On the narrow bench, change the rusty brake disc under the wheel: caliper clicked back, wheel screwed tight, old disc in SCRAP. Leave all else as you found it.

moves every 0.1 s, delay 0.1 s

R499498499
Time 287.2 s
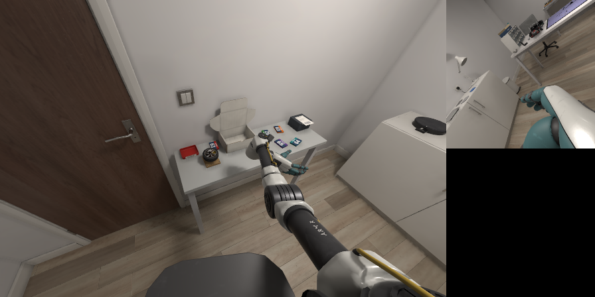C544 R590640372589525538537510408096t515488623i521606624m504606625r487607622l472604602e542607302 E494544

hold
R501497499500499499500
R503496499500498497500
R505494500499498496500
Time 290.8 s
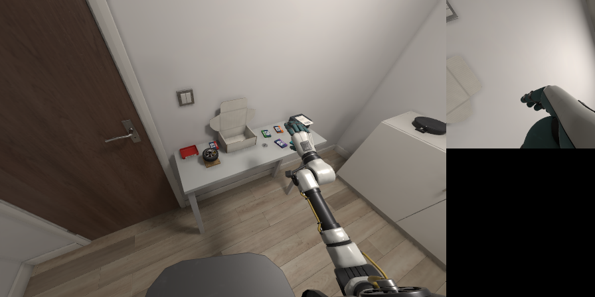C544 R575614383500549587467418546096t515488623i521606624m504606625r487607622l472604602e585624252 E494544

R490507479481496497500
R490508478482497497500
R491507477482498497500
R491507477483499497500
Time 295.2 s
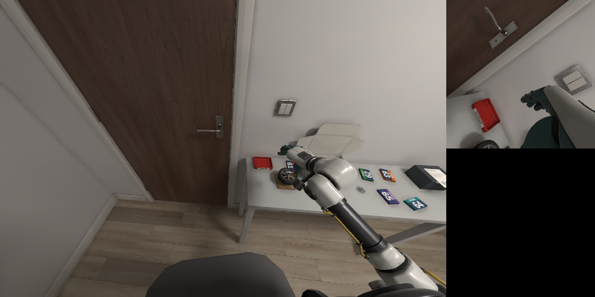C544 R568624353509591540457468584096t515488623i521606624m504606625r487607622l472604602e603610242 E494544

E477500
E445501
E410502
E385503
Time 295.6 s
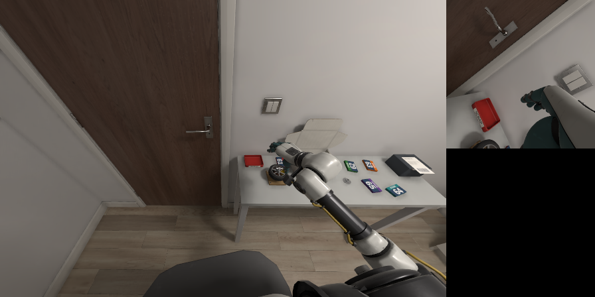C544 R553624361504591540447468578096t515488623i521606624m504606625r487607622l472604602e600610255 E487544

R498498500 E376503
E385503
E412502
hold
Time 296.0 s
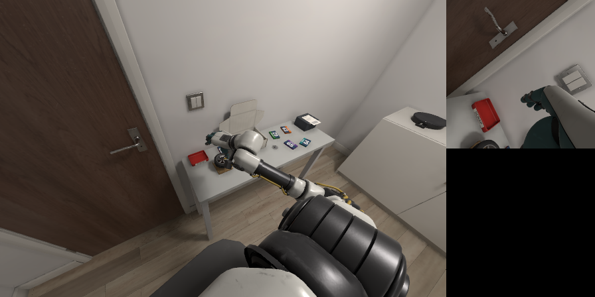C545 R484624371484591538416468544096t515488623i521606624m504606625r487607622l472604602e576610300 E459544

hold
hold
hold
hold
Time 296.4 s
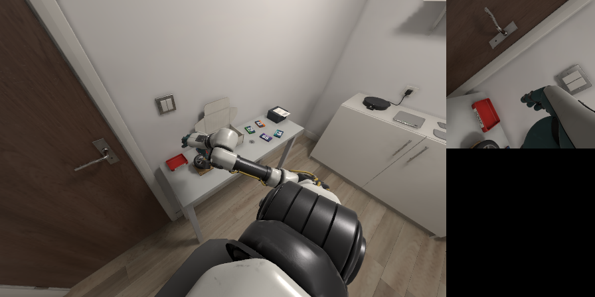C545 R466624368480591535411468533096t515488623i521606624m504606625r487607622l472604602e566610310 E452545

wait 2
Rt502501500i500501499
Rt527518502i501506497m500506499r500502499
Rt554548492i503523488m500519496r499511496l498503498
Rt556575473i504530481m500534487r497525488l495507495
Rt524588456i504526480m500533484r496528484l491514489
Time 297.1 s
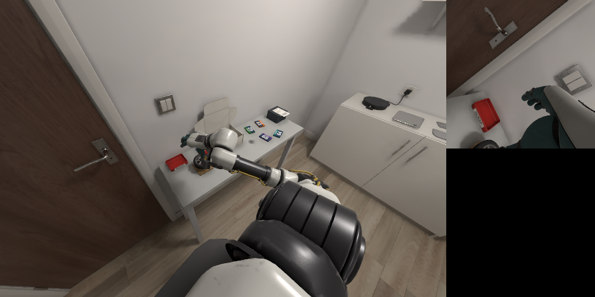C545 R466624368480591535411468533093t545506625i522615620m504614624r487610620l472605602e566610310 E452545

Rt488571459m500522486l490516486
Rm501510491r498510492l493511489
Rt488513492i500500501m501505495r499506495l497504495
Rt495498503i495483515m500487509r500498501l499500499
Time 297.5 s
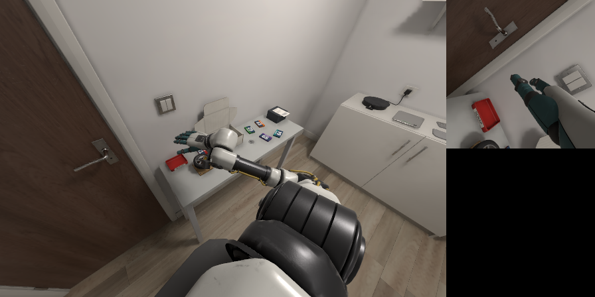C545 R466624368480591535411468533031t564598577i526640601m504648607r483639604l462619590e566610310 E452545

Rt494483511i491451527m499444520r501462518l501486510
Rt485469512i491424522m500405495r505416506l508448512
Rt474459504i496428508m502416460r506412469l515426485
Rt471462494m503454454r505443446l514440458
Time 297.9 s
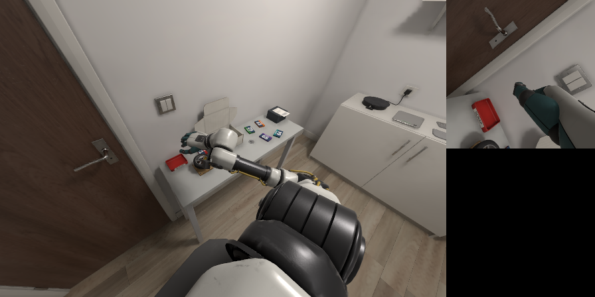C545 R466624368480591535411468533000t552585587i517593627m503589624r485597620l464598605e566610310 E452545

Rt480474494m502489475
Rt490487496r501498484l504497481
Rt493495498i501497499m500500495r500500496l501499494
R498502502499497499500r500500499l500500496
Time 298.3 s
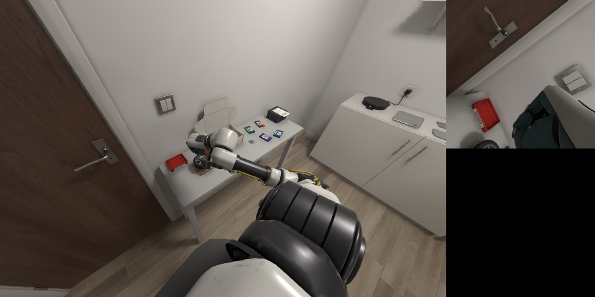C545 R466624368480591535411468533000t525547582i517551625m506544579r490540567l478538564e566610310 E452545

R498509509497491498500t497499499
R498516516494484496500
R498519522492480495500t499500499
R497521524492478495500
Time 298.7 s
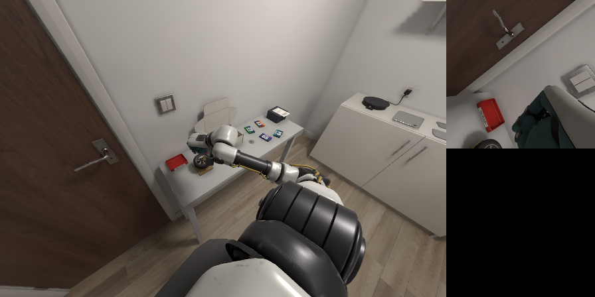C545 R466629372479594527406473521000t521544581i518547624m506544575r490540566l478538560e566604317 E452545

R496522525492477495500
R496523524491476494500
R495521522491476495500
R496519519492477495500
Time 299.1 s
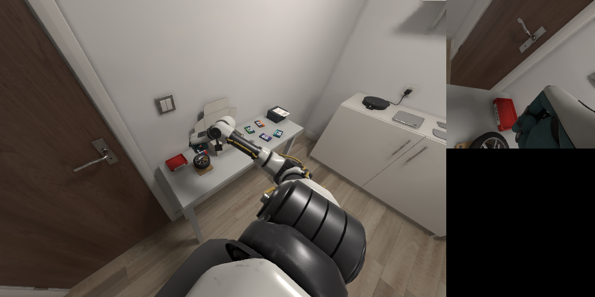C545 R465639382481598509402481493000t521544580i518546624m506544575r490540566l478538560e547608324 E452545

R497516516494481496500
R498511511496487497500
R499506505497493498500
R501502501499497498500
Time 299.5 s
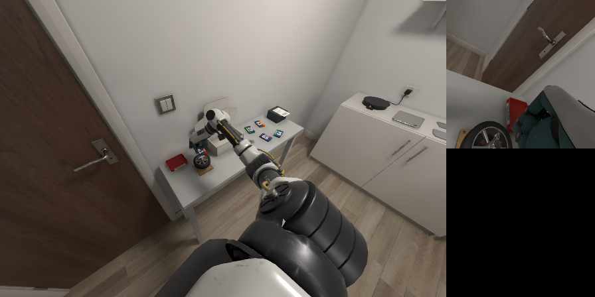C545 R464645387484599496405484472000t521544580i518546624m506544575r490540566l478538560e530606329 E452545

R501499499
hold
hold
hold
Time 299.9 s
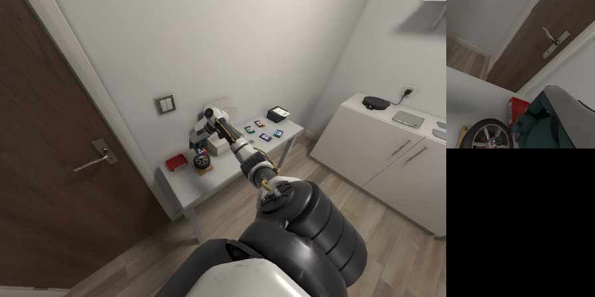C545 R464646388486599495406485471000t521544580i518546624m506544575r490540566l478538560e529606329 E452545

hold
hold
R500497497
hold
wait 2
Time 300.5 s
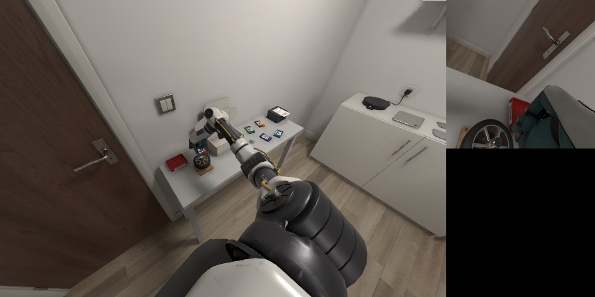C545 R464645387486599495406485471000t521544580i518546624m506544575r490540566l478538560e529606329 E452545

R500500499
R500504499
R500509499
R500512499500500501500
R499513500
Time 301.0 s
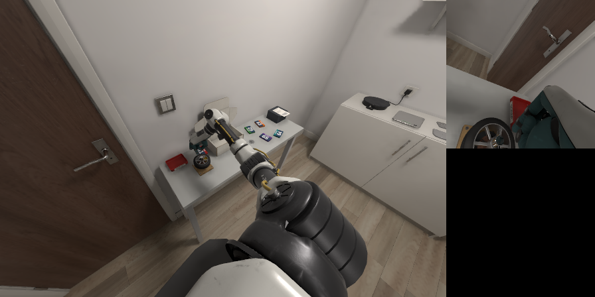C545 R464648387485599495406485471000t521544580i518546624m506544575r490540566l478538560e528607329 E452545

R499513499
R500510499
R501507498
R502503497
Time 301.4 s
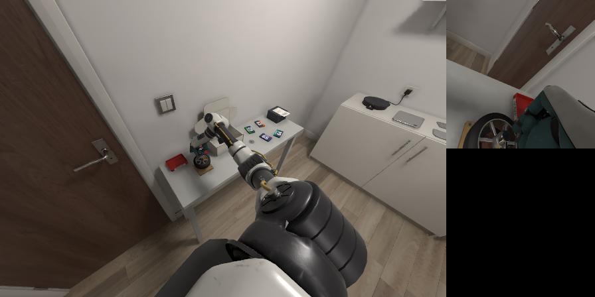C545 R464653388485599495406484471000t521544580i518546624m506544575r490540566l478538560e526607328 E452545

R503500494
R504498493
R504498493
R504497494
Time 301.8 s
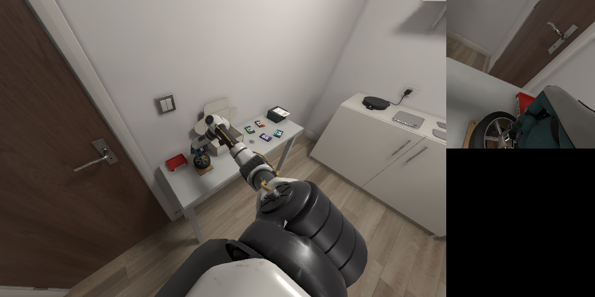C545 R465655386485599496406484471000t521544580i518546624m506544575r490540566l478538560e529609327 E452545

R504498493i499502501
R505498492
R506498490
R506498489i500498499
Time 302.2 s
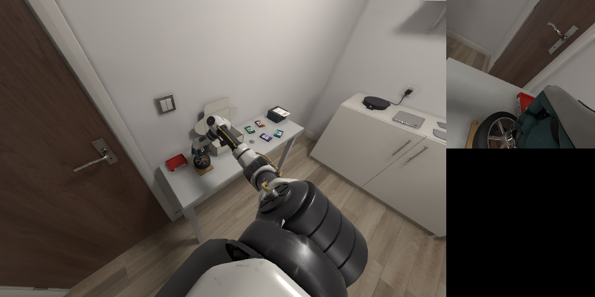C545 R466654385485599496406484471000t521544580i517550625m506544575r490540566l478538560e532609326 E452545

R506499488i500498499
R506499488i501493498
R507499490
R509498495499502501500i502489497
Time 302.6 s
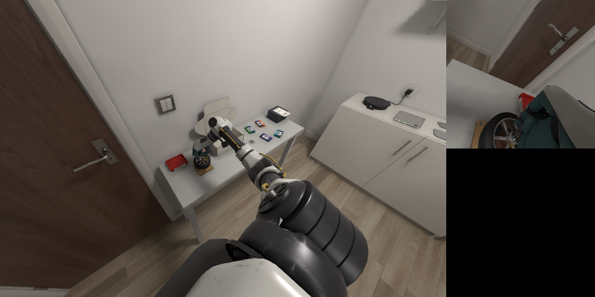C545 R468654383485599496406484471000t521544580i516554626m506544575r490540566l478538560e536609324 E452545

R509498500499506502500i501494498
R510499503499510503500i501495498
R509499504499513505500
R509498507499516506500i501495498
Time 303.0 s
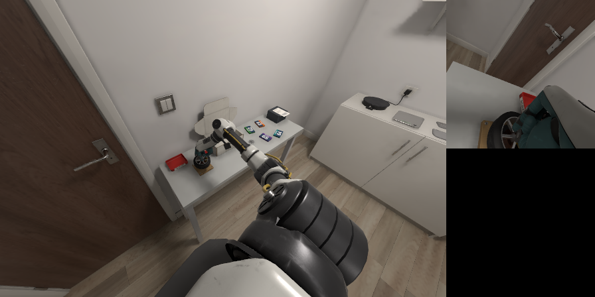C545 R471654383482598496404481478000t521544580i517548625m506544575r490540566l478538560e542609324 E452545

R507498509500518506500i500498499
R504498512500519507500
R500498513501519507500i500499500
R496498512501518507500
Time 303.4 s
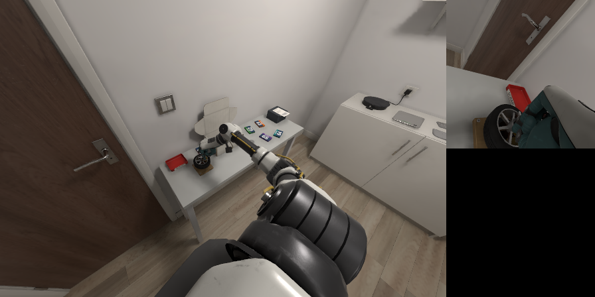C545 R473654387472596501404472504000t521544580i518544623m506544575r490540566l478538560e553607322 E452545

R491498509501515506500
R487498504501509503500
R484498500
R484498494i499502501
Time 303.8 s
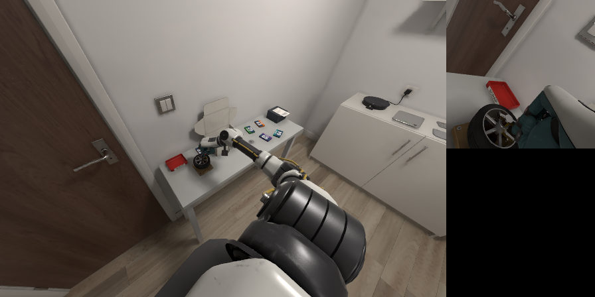C545 R470654391467594507408466520000t521544580i518543623m506544575r490540566l478538560e554609319 E452545

R486499489500500500500i499503501
R491499485i499503501
R495499482i499503501
R501499482i499503501
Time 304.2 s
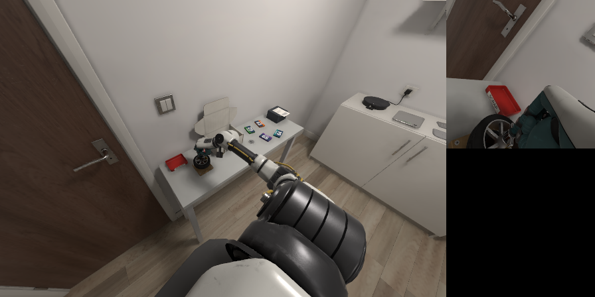C545 R466654388467594508408466521000t521544580i518545624m506544575r490540566l478538560e552612317 E452545

R506499483i499503501
R511499488
R512499492
R509498496
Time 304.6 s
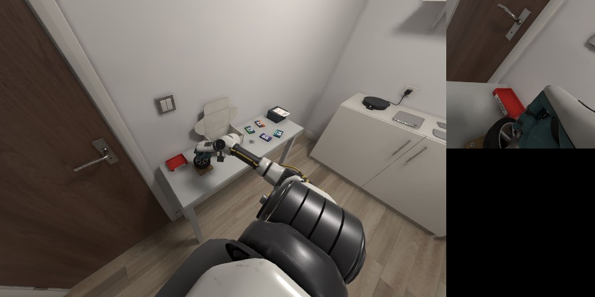C545 R467654382467594508408466521000t521544580i517551625m506544575r490540566l478538560e558611315 E452545

Ri500497499
Ri500496499
hold
Ri500495498
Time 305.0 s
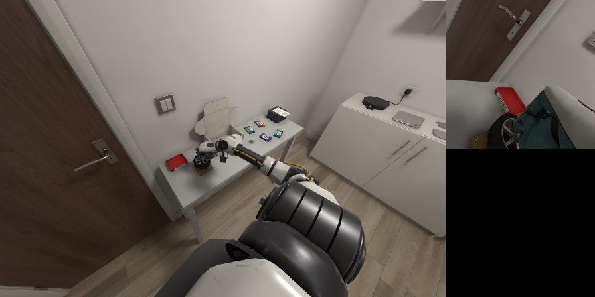C545 R470654382467594508408466521000t521544580i517551626m506544575r490540566l478538560e561609315 E452545

R502499500i501495498
R505499502
R508499505i500499500
R510499509
